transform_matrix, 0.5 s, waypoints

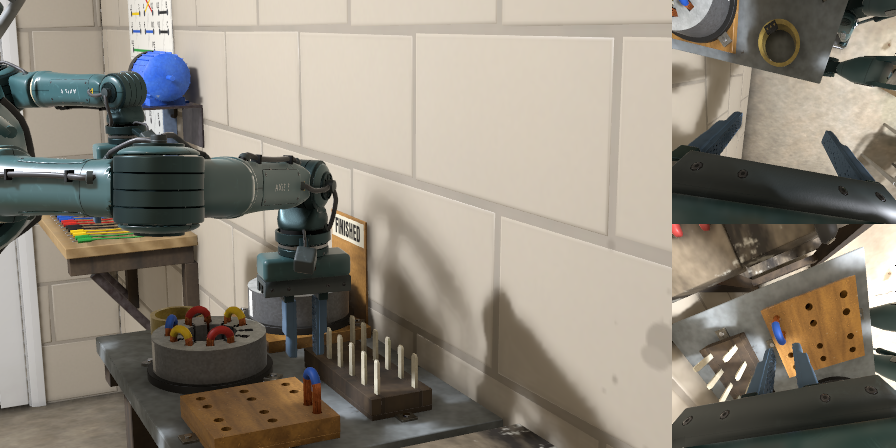R 444 -292 959, -1 0 -100, -99 12 1, 24. L 348 269 1047, 2 1 -100, -100 0 -2, 110. Base. Camera -1 -1438 1367, 39 90 -20, 92 -40 -2
right matrix: -0.116 -0.993 -0.006 0.444 -0.993 0.116 0.002 -0.292 -0.001 0.007 -1.000 0.959; gripper: 0.024
left matrix: 0.001 -1.000 0.016 0.348 -1.000 -0.001 0.008 0.269 -0.008 -0.016 -1.000 1.047; gripper: 0.110
base: 0.000 0.000 0.000

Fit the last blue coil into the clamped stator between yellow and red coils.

right matrix: 0.012 -1.000 -0.002 0.447 -1.000 -0.012 -0.006 -0.309 0.006 0.002 -1.000 0.957
base: 0.001 -0.001 0.000
